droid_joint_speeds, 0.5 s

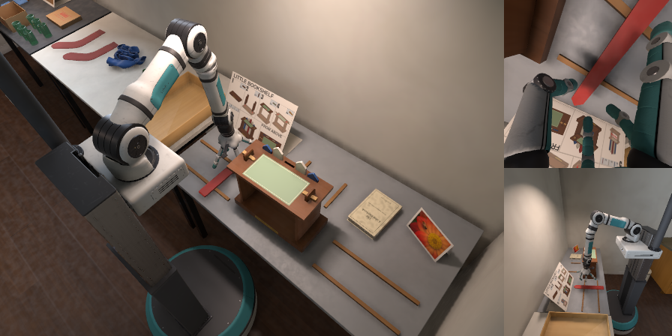R joints -11 66 108 -25 -1 -30, 502 91 138, 11 3 -99, 39 92 7, 64, tips 0 -40 146, 113 -36 129, 24 32 147, -23 32 146, -113 -37 129. Torso joints 972. Base. Camera -127 -747 1365, 39 46 -79, 67 -73 -9

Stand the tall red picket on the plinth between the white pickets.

[-0.16, 0.36, -0.19, -0.24, 0.01, -0.28, 0.59, 0.000, 0.000, 0.000, 0.000, 0.000, 0.000, 0.000, 0.000, 0.000, 0.000, 0.000, 0.000, 0.000, 0.000, 0.000, 0.000, 0.000, 0.000, 0.000]
